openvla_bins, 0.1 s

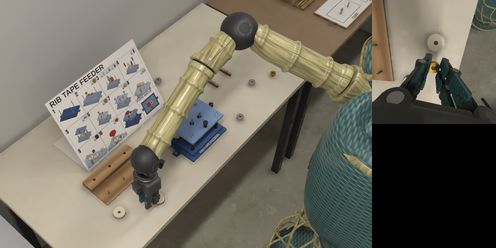R -123 249 1619, -1 62 78, 63 61 -48, 20. Base. Camera 1486, 0 -63 -78

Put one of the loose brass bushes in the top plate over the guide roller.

133 111 133 128 128 128 24 128 128 128
